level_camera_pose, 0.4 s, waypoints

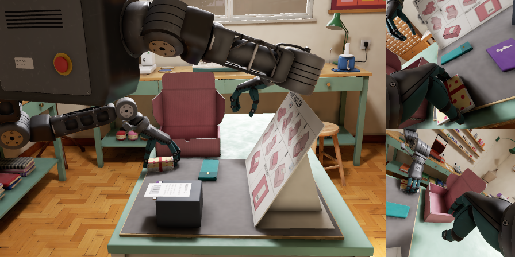R 166 368 1332, -15 98 10, -83 -18 53, 46, tips 15 17 125, 21 78 125, 4 77 125, -12 78 122. L -126 518 1235, -1 100 0, -99 -1 -12, 88, tips 15 8 124, 21 -94 125, 4 -95 125, -13 -96 122. Base. Camera 1362, -1 31 95, 100 3 0
R541592583485598510417482553046t500500500i500500500m500500500r500500500 L468629559499600500401499488088t500500500i500500500m500500500r500500500 B500500500

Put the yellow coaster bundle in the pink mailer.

Rm500499499 L472608563499600500401499489073t500483503i500513500m500506500r500502500
